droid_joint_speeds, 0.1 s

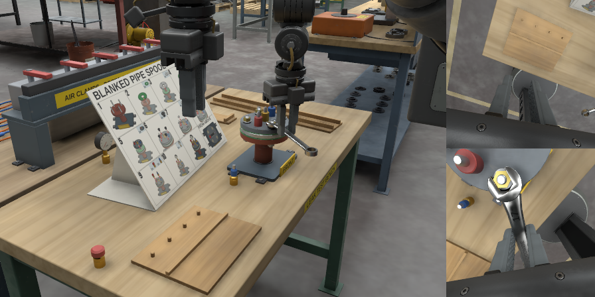R joints 97 3 -108 112 -71 -1 59, 407 -34 149, 0 0 -100, -66 -75 0, 17. L joints 132 47 -123 126 -74 22 -7, 425 330 318, 0 0 -100, 16 -99 0, 24. Torso joints 812. Base. Camera 71 857 541, 45 -79 -42, -87 -50 0

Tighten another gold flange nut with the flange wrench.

[0.11, -0.13, -0.18, -0.20, 0.20, 0.12, 0.63, 1.00, -0.01, 0.00, 0.00, -0.01, 0.01, -0.01, -0.01, 0.78, 0.004, 0.000, 0.000, 0.00]
